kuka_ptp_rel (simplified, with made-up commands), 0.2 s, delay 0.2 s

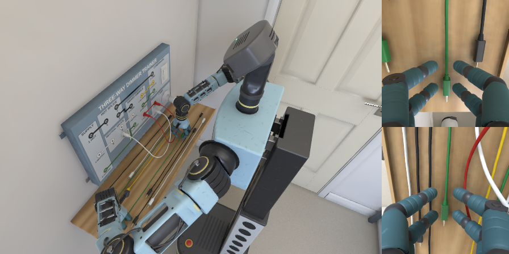R joints 50 55 -87 108 59 -69 54, 378 -213 33, -1 2 -100, 100 8 -1, 20, tips 19 -18 131, 19 18 131, -19 18 131, -19 -19 131. L joints 51 69 -88 102 68 -59 38, 384 328 25, -1 -3 -100, -100 1 1, 20, tips 19 18 131, 19 -18 131, -19 -18 131, -19 18 131. Torso joints 797. Base. Camera 2 545 1016, 26 -62 -74, -90 -43 5

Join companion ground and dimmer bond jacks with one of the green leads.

R: PTP_REL {A1 -0.19, A2 -0.41, A3 -0.02, A4 -0.74, A5 -0.05, A6 0.27, A7 -0.24}
R: GRIP(20.7)
L: PTP_REL {A1 0.02, A2 -0.09, A3 0.02, A4 -0.16, A5 0.09, A6 -0.03, A7 -0.10}
L: GRIP(20.2)
